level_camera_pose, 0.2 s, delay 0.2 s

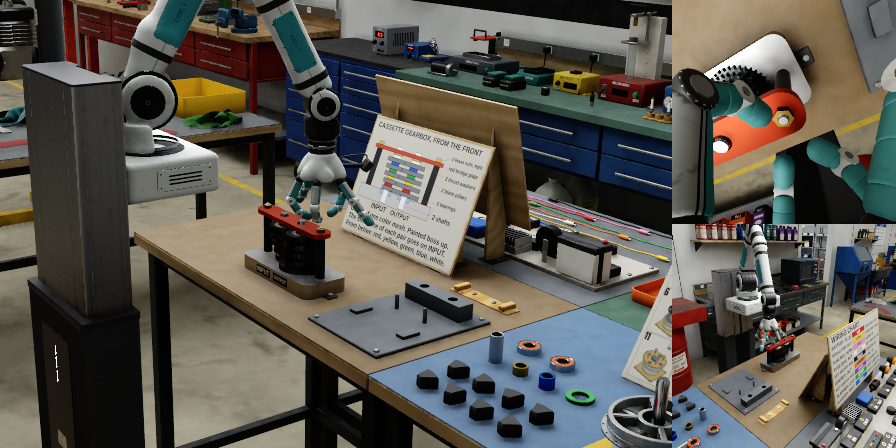R -22 654 2075, 0 100 -1, -73 0 -68, 38, tips 0 -28 133, 111 -36 131, 16 22 132, -16 21 133, -112 -36 130. Base. Camera 817, 0 31 95, 100 -2 0
R495664769500600499427500432038t500500500i500500500m500500500r500500500l500500500 B500500500

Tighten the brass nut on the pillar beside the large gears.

R495644769500600499427499432060t500489506i502499498m507509507r493509507l499500500
